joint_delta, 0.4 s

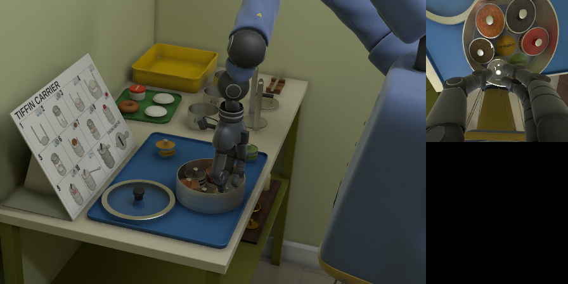R joints 123 13 -110 135 -59 15 -61, 467 45 78, 0 0 -100, 2 -100 0, 18, tips 0 -21 177, 15 19 178, -15 19 178. Torso joints 556. Camera -228 1413 1011, 42 -77 -47, -86 -50 6

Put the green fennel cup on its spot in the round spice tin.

R527564487519493522422495t500503500i500497500m500498500
